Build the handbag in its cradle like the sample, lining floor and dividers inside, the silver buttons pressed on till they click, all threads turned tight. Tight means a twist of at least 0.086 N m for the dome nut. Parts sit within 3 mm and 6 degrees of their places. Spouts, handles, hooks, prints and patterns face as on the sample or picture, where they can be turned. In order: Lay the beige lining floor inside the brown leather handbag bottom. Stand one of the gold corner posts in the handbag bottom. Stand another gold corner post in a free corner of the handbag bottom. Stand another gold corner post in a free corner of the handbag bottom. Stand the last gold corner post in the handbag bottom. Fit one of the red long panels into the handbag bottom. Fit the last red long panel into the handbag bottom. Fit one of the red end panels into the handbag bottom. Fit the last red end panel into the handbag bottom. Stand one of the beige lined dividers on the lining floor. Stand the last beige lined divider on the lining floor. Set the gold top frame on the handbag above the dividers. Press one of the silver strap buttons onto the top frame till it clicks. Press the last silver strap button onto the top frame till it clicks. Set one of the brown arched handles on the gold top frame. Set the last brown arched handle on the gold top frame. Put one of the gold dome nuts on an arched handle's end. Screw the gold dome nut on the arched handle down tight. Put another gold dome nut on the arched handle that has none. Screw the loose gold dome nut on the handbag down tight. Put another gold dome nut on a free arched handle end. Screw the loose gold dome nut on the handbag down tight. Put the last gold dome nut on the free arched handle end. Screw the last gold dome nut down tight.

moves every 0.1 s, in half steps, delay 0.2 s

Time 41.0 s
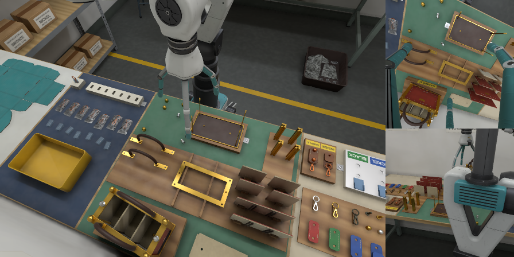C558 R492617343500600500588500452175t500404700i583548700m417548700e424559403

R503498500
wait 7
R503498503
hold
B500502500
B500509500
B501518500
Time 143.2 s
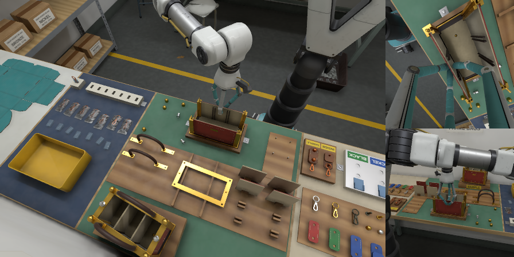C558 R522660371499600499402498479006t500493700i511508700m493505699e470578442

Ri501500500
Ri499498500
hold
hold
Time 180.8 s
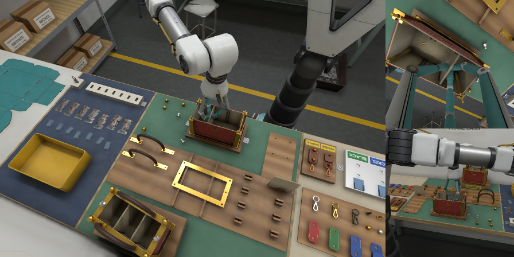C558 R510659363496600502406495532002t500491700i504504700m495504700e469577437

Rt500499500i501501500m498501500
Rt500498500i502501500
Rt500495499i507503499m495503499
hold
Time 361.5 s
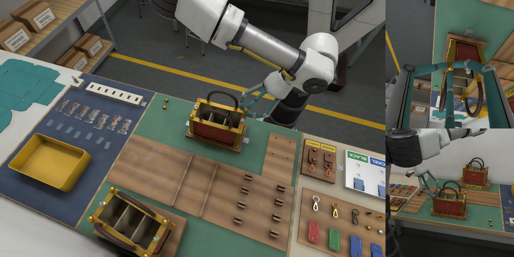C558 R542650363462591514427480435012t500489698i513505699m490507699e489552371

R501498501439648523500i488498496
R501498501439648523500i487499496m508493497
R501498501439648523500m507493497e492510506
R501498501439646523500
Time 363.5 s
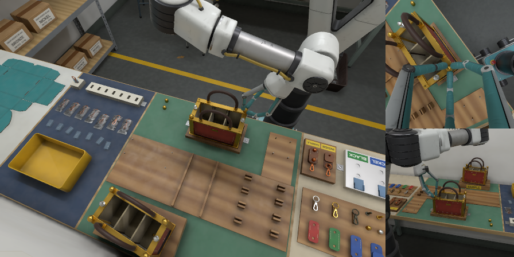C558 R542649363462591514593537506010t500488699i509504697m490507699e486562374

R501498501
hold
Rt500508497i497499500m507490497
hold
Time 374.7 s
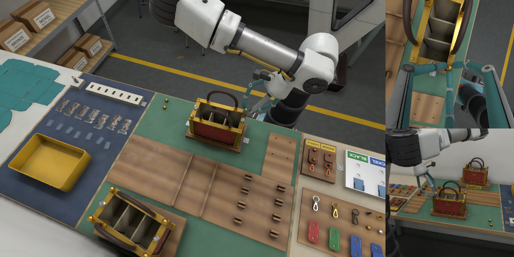C558 R542650363462591514563514576011t500487699i511505698m491505698e487556372

R500500503457602517500
Rm507493497
R501502501490524505500
hold
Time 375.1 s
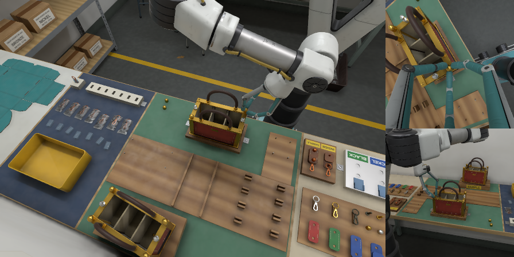C558 R542649363462591514592536512011t500488698i510504698m489506699e487559373

hold
R500500503
R501498501
hold
Ri494499499m507492497
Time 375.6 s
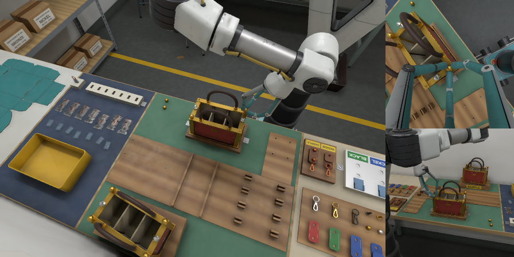C558 R542649363462591514593538505011t500488698i510504698m489506699e487559373

hold
R501498501500500500500
hold
hold
hold
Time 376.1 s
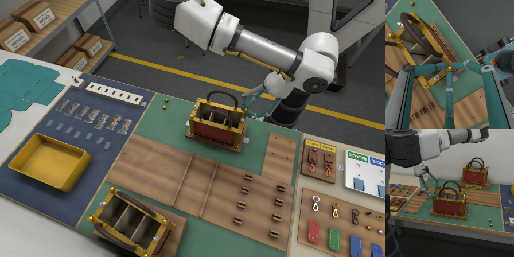C558 R542649363462591514593538505011t500488698i510505698m489505699e487559373

R501500501520454493500t500504499i496499499m505494498
R501502501539408487500t500501500i499500500m502498500
R501502501553370481500t500499500i501500500m500501500
R501502501558358478500t500499500i502500500m500502500e503482500
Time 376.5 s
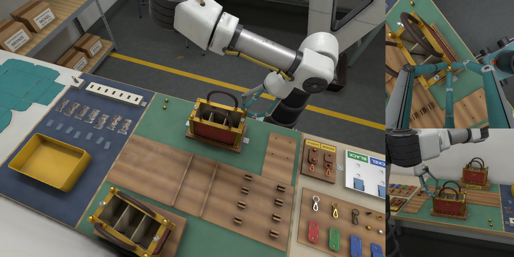C558 R542649363462592514593537509011t500488698i510505698m489505699e487559373

R501502501560354479500t500498500i502500500m499502500
R503500503561352477500
R503498503561352477500
R504498501561352477500e500486500
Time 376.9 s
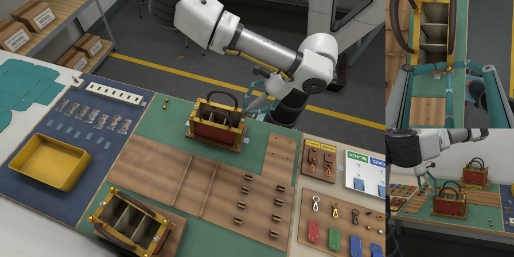C558 R542650363462591514563514577016t500486699i511506698m486507700e487557372

R503498500561354477500
R503498500561354477500
R503500500561354477500e501484501
R503500503561352477500
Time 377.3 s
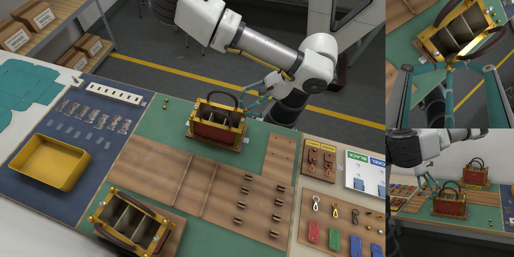C558 R542650363462591514487479597017t500485699i512506698m486507700e488555372

R503498503561352477500
R504498501561352477500
R503498500561352477500t500501499e500486503
R503498500561352477500
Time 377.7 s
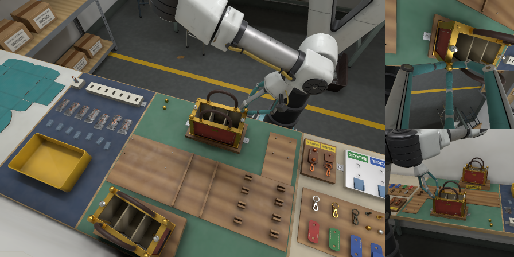C558 R542650363462591514421460546017t500484699i512507698m486507700e489553371

R503498500561352477500
R504498501561354477500
R503498503561354477500i499499499
R501498501561354477500e502484504
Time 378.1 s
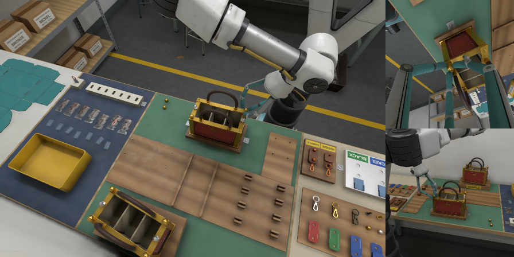C558 R542650363462591514417472451017t500485698i513507698m486507700e490550371

R501498501561352477500i499498499
R503498500556366481500t500499501i502501501m503499500
R504498501527442492500t500501502i503502502
R504498501487530505500t500502501
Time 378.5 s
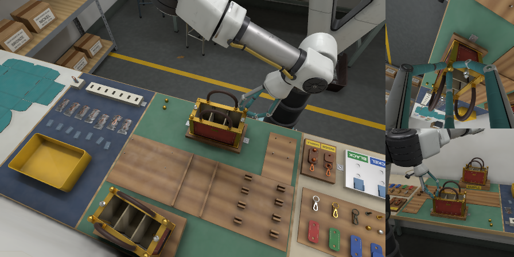C558 R542650363462592514469501405017t500485698i513507698m486507700e490548371

R503500500458602516500t500499500i499500500m503499499
R501500501444634519500t500503498i493497498m508496497e491506510
R503500503442644522500t500506497i489494496m511494495
R503498503439646523500t500506498m510493496
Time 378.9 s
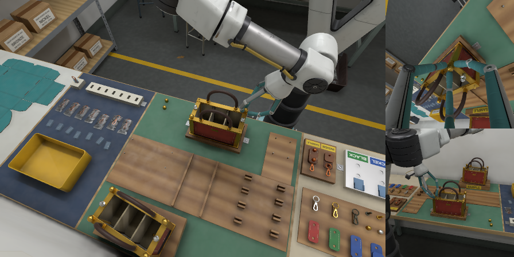C558 R542650363462591514477505403018t500486699i515508700m488507700e490549370

R504498501439646523500t500505499i491496497m510493497
R504498501439646523500i490497497m509492496
R503498500439646523500i490498497
R503498500439646523500t500502500i493501499m504493498e493512507
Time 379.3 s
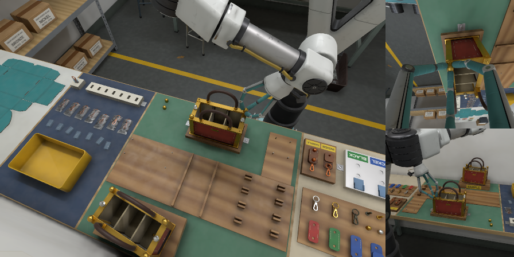C558 R542650363462591514417473452012t500488698i513505698m491507699e490550371

R503498500437648524500i492501498
R501500501437648524500t500503499m504492498
R501500501437648524500t500505498i493497497m506493497e492514506
R501500501439648523500t500506498i493495497m507493497
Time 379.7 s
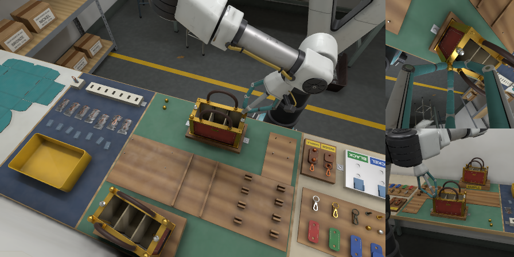C558 R542650363462591514416460535013t500487699i512507699m491507699e489552371

R501500501439646523500m508494497e493512507
R501500501439648523500
R501498501440646524500i494497498m506495498
R500498500439648523500t500507498i493497498m507494498e495514509
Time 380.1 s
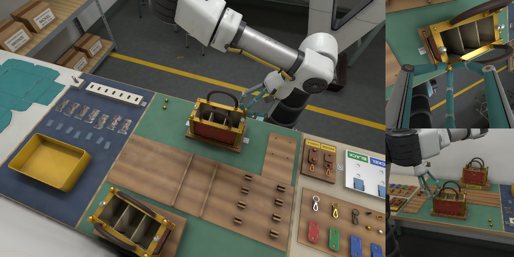C558 R542650363462592514476476594011t500487698i511506698m491505699e488555372

R500498500439648523500
R499498501439648523500m506494498
R500500503440648524500i494497498m506492497e493516507
R500500503443640524500
